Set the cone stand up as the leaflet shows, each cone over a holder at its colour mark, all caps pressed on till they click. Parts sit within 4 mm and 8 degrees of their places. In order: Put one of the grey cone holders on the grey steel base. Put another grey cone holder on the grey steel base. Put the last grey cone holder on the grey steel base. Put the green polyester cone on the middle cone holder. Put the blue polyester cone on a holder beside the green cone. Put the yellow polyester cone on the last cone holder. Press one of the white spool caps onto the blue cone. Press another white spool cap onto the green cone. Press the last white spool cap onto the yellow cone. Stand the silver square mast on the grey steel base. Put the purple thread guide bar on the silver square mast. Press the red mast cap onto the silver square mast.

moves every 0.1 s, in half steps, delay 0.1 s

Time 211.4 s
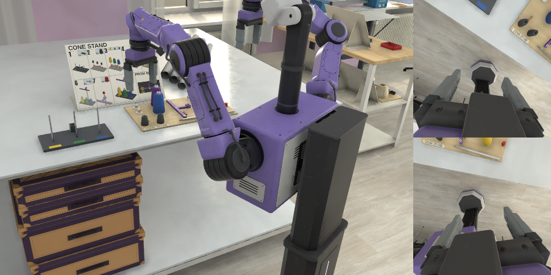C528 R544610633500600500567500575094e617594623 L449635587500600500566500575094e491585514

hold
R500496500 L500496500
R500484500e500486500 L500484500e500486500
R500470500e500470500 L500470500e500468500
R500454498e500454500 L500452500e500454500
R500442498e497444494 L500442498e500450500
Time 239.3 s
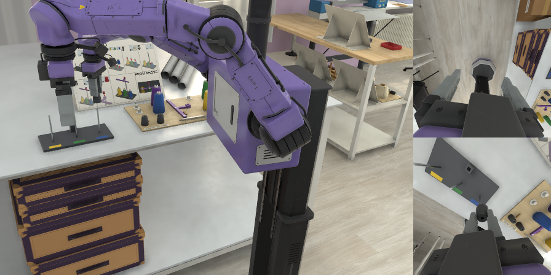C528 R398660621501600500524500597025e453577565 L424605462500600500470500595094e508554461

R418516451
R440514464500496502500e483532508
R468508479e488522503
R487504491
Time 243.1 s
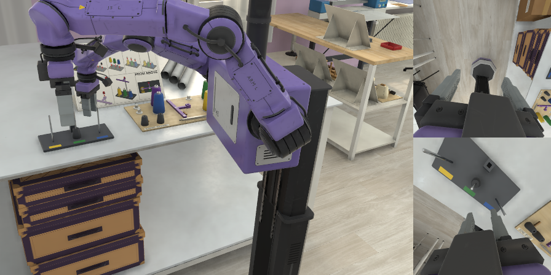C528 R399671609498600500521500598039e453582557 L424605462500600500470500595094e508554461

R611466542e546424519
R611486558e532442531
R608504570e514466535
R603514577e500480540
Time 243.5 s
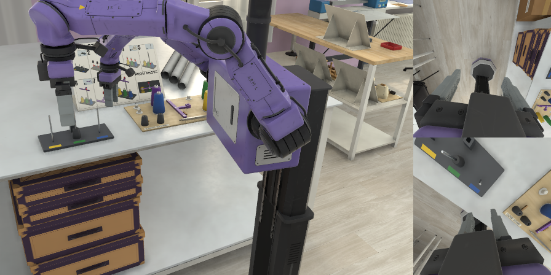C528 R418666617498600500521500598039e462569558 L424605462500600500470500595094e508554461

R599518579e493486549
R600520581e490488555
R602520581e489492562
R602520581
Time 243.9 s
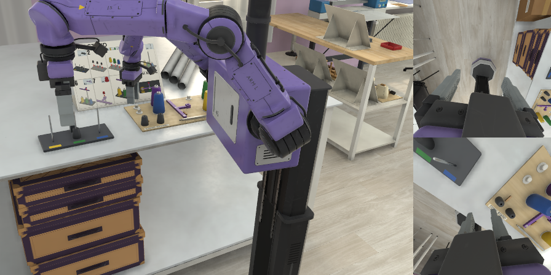C528 R436669632499600500521501598039e462565567 L424605462500600500470500595094e508554461

R599520579502500498500
R595518576
R578514564e493504565
R558510548
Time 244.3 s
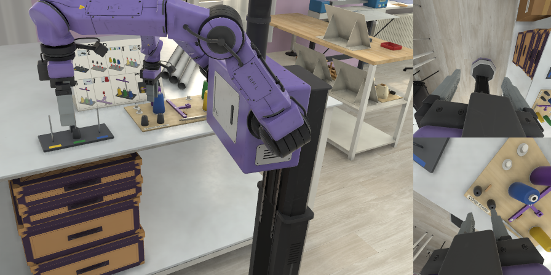C528 R453672646499600500521501598039e460564580 L424605462500600500470500595094e508554461

R533506526
hold
hold
R500500500
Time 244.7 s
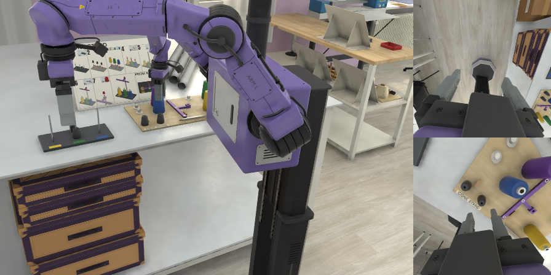C528 R459673651500600500521500598039e460564587 L424605462500600500470500595094e508554461

hold
hold
hold
R498528500
R496558500498500498500
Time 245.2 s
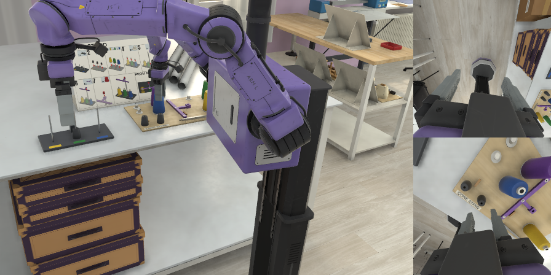C528 R459673651500600500521500598039e459564587 L424605462500600500470500595094e508554461

R498582500e475536547
R498588502e475540549
R500576500e481536542
R500556500e488526534
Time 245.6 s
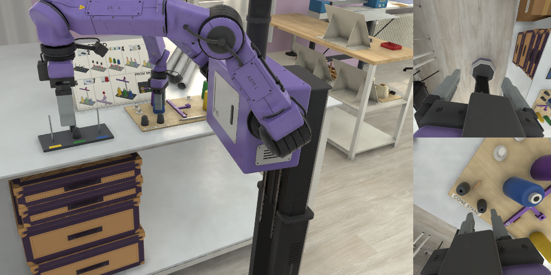C528 R459686651501600499521501598039e456570594 L424605462500600500470500595094e508554461

R502530498e494514519
hold
hold
R500500500500500502462
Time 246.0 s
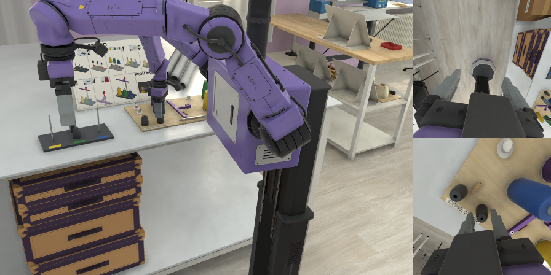C528 R459694651501600499521501598039e454574598 L424605462500600500470500595094e508554461

hold
hold
hold
hold
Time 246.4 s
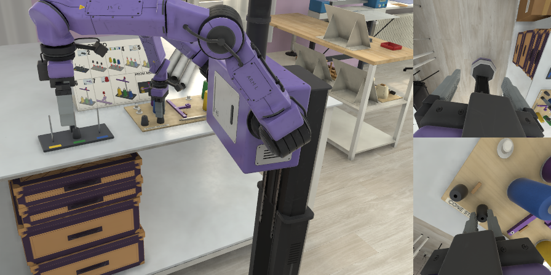C528 R459694651500600499521501598025e454573599 L424605462500600500470500595094e508554461

hold
R500470500
R494440497
R468420483500504500500
R438424467500506498500e507478415
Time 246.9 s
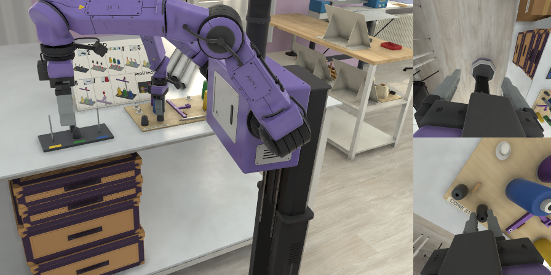C528 R458689651500600499521501598025e455571596 L424605463500600500470500595094e508554461

R412436453500508498500e502492409
R398448449500508498500e501500417
R392456448500508500500e502502431
R392458448500508500500e503502441
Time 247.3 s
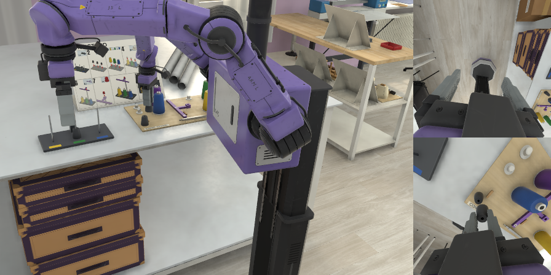C528 R445677644501600500525500597025e457568581 L424605462500600500470500595094e508555461

R394458448498510502500e503504451
R393456446498510502500e502508460
R393456446500510502500
R391456446500508500500
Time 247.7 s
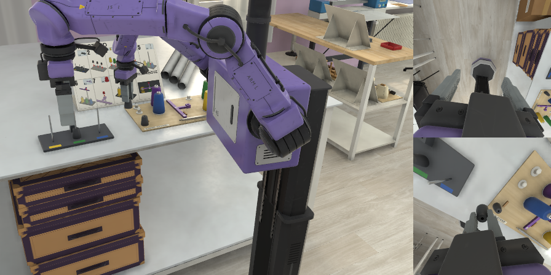C528 R425669634500600500531500595025e457569571 L424605462500600500470500595094e508554461

R394458448500508500500
R400462451498508502500e491516491
R426486464498506502500
R453508477500504502500
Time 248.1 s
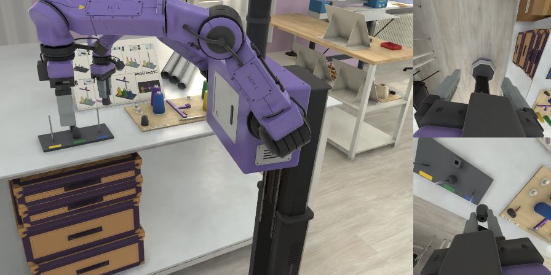C528 R406661624501600500536500593025e457571567 L424605462500600500470500595094e508554461

R479516490
hold
hold
hold
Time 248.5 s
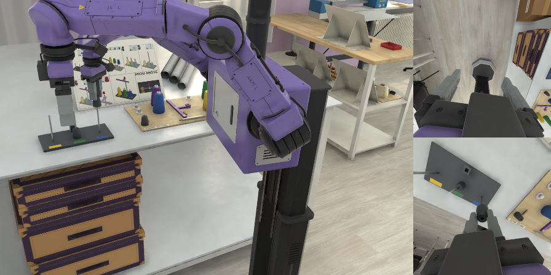C528 R400662621500600500537500593025e455574567 L424605462500600500470500595094e508554461

hold
hold
R500508498498500500500
R500518498
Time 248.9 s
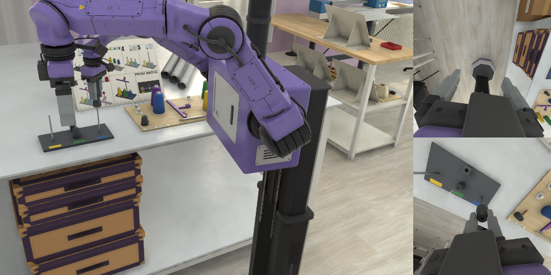C528 R400662621500600500537500593025e455574567 L424605462500600500470500595094e508554461

R502530498498500500500
R502540500
R502556500
R500570500e479534506
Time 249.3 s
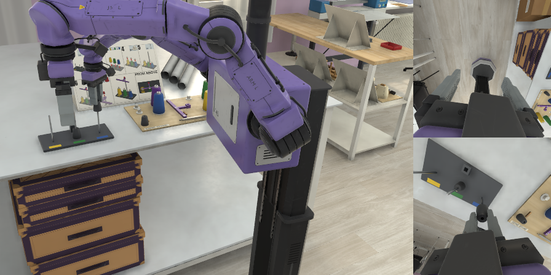C528 R400668621500600499537501593025e453575568 L424605462500600500470500595094e508554461

R500580500e475540507
R500582500e475544507
R500576500e477542509
R502568500e481538510
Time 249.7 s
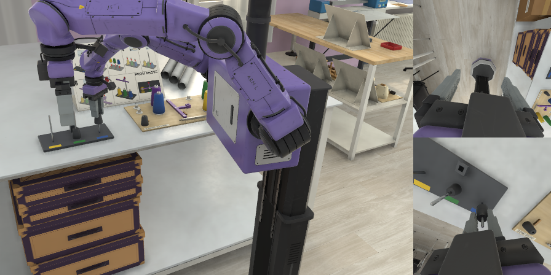C528 R400683621500600499537501593025e449582569 L424605462500600500470500595094e508554461

R502552500e487528508
R500538500e491520507
R500520500e494512503
hold
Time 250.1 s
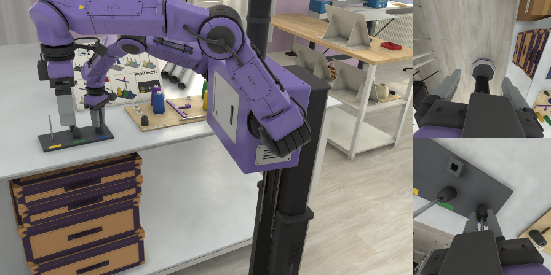C528 R400692621500600499537501593025e446588571 L424605462500600500470500595094e508554461

hold
hold
R502500500500500500514
hold
hold
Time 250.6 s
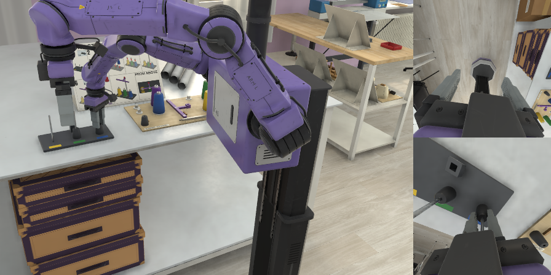C528 R400693621500600499537501593029e446588571 L424605462500600500470500595094e508554461

hold
R506484499
R516458498
R544444497500500502500
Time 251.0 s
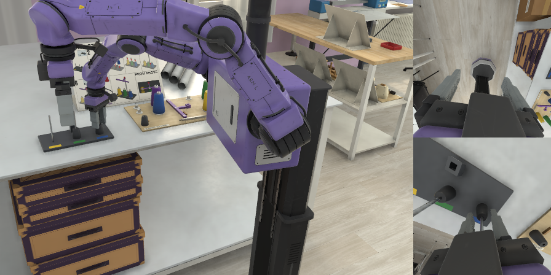C528 R401691621500600499537501593039e446588571 L424605462500600500470500595094e508554461

R584450495500500504500e538440466
R615462499502500504500
R626468508502500504500
R620470529502500504500e540444496
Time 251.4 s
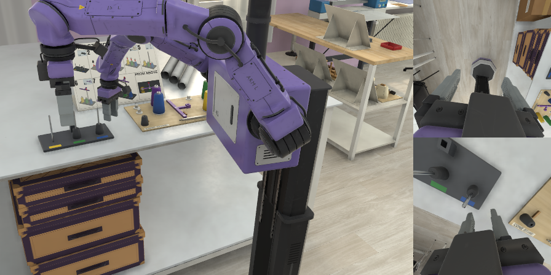C528 R416682621497600500537501593039e453578566 L424605462500600500470500595094e508554461

R609470554502500504500e528454519
R595470580504500504500e515466541
R581472598502500504500e505474560
R565476595502502504500
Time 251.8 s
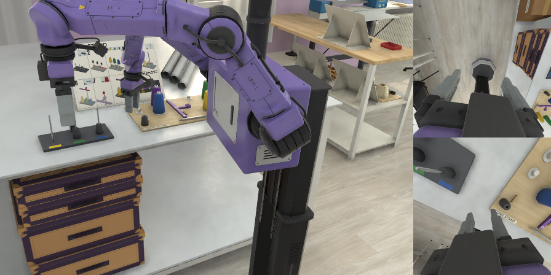C528 R434677631493600502537501593039e458568568 L424605462500600500470500595094e508554461

R549482579
R532488551
R515492525502500500500
hold
